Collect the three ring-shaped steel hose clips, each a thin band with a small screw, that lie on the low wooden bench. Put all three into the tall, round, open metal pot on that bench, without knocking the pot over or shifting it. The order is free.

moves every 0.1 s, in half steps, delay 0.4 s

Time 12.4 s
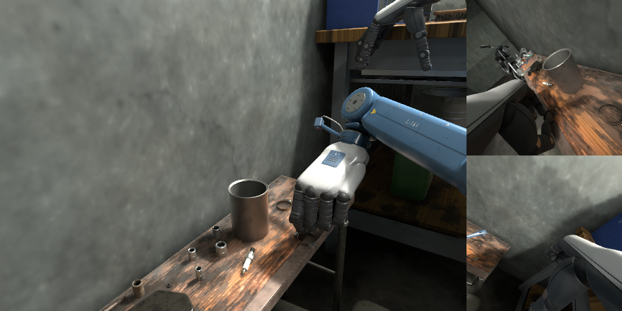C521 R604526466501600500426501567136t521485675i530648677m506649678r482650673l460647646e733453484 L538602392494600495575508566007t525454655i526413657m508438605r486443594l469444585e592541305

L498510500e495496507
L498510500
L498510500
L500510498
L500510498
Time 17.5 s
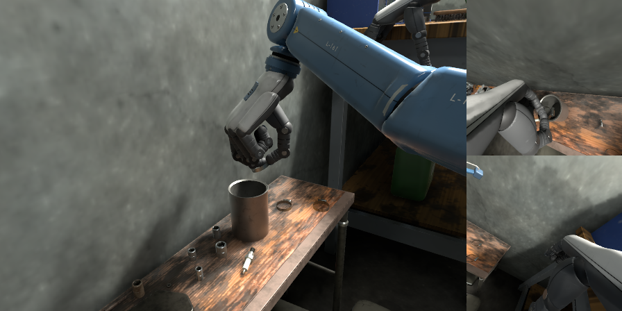C521 R604526465501600500426501567136t521485675i530648677m506649678r482650673l460647646e733453484 L513566401528596500596472506000t524444654i527426657m509436589r486439579l469441572e564525298

hold
hold
L500498500
hold
L500508500
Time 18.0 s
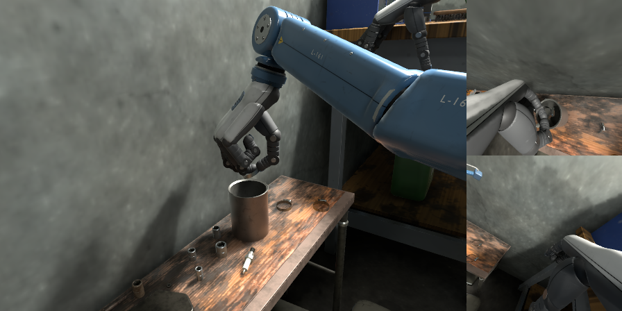C521 R604526465501600500426501567136t521485675i530648677m506649678r482650673l460647646e733453484 L510570401529596500596471503000t524444654i527426657m509436589r486439579l469441572e563524297

L502524498502500498500
L502536498
L502536498
L500528500
L500520500
L500510498
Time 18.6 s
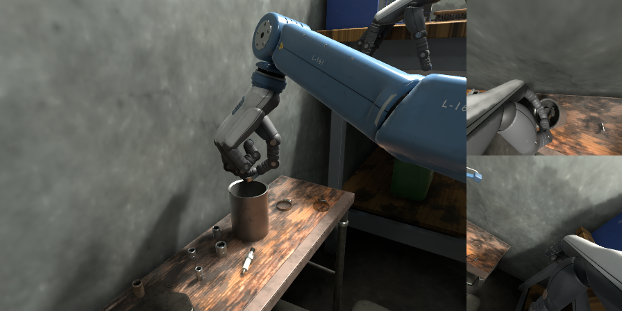C521 R604526465501600500426501567136t521485675i530648677m506649678r482650673l460647646e733453484 L510574401530595501595470502000t524444654i527426657m509436589r486439579l469441572e564525297

hold
hold
hold
hold
Lt502494497i501505497
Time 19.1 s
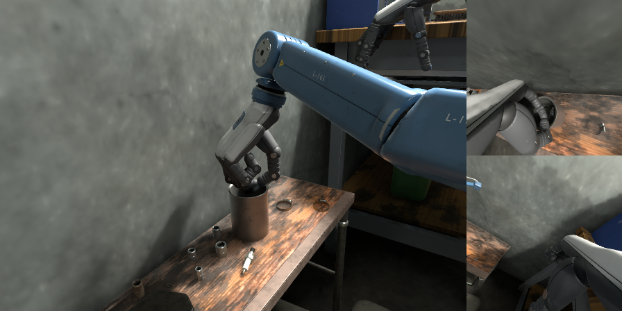C521 R604526465501600500426501567136t521485675i530648677m506649678r482650673l460647646e733453484 L510579402530595501595470502000t524444654i527426657m509436589r486439579l469441572e565526297

Lt500499499i500501499
Lt500501500i500499500
hold
Lt500501500i500499500
Lt500501500
Lt500504500i499496500
Lt500507500i499491500m500501506r500500504l501502504
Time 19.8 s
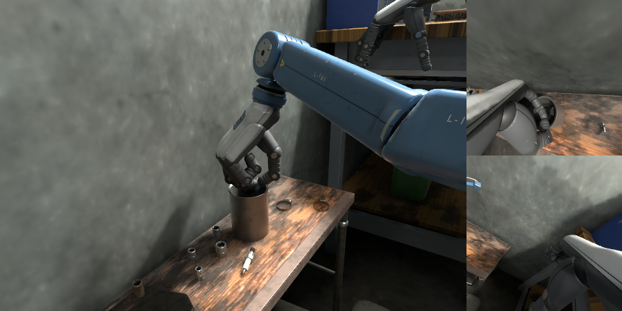C521 R604526465501600500426501567136t521485675i530648677m506649678r482650673l460647646e733453484 L510579402529596501596471502000t524445654i527425657m509436589r486439579l469441572e566526297

Lt500505500i499493500m500501508r500502505
Lt500501500m500500508r500503509l501503508
Lm500500508r500502507l500501505
Lm500501507r500500505l500500504
Lm500501505r500500503l501500502
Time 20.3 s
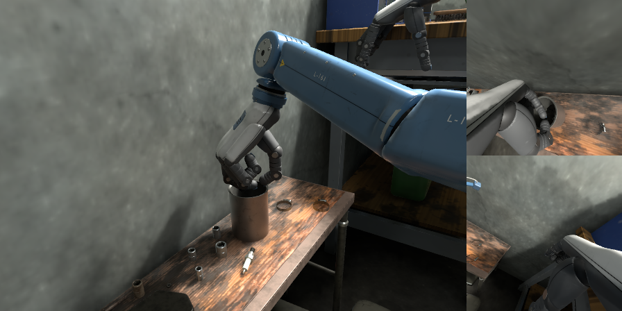C521 R604526465501600500426501567136t521485675i530648677m506649678r482650673l460647646e733453484 L510579402529596501596471502002t524451654i526418657m509437593r486440582l469442575e566526297

Lr500500503l501500502
Lm499500502l501500502
Lr500501502l500500502
Lm500500501
hold
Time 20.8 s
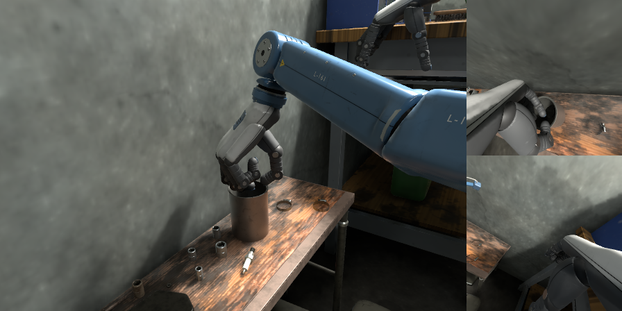C521 R604526465501600500426501567136t521485675i530648677m506649678r482650673l460647646e733453484 L510579402529596501596471502002t524451654i526416657m509438604r486442591l469444582e566526297

L508490503l501501501
L517478509499500504500
L539474520501502508500e504502511
L562484530500504510500
L585506536500506514500
L599524542501508520500
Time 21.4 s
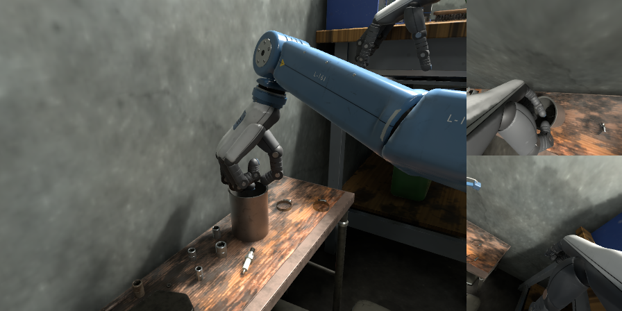C521 R604526465501600500426501567136t521485675i530648677m506649678r482650673l460647646e733453484 L511578402529596501596471502002t524451654i526416657m509438605r486443594l470445585e566526298

L607542541500508524500
L605554539500510526500e551532510
L600564536500510524500e549528510
L592568531500510524500e549526512
L579566527501508520500
